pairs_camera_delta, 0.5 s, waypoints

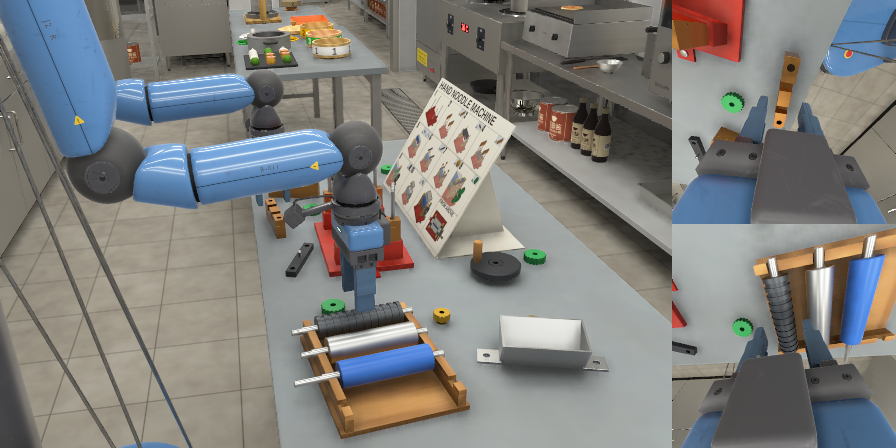R 33 101 1001, 3 91 42, 28 40 -87, 52. L -130 -56 1390, 4 90 43, -96 15 -23, 45. Base. Camera 600, -4 -91 -42

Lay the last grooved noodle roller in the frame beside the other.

R: position x=+2 y=+35 z=+17 | L: position x=+1 y=+28 z=+13 rotation rx=+0.0 ry=+0.0 rz=-0.1 | base forward=+0 left=+0 turn_left=+0.0
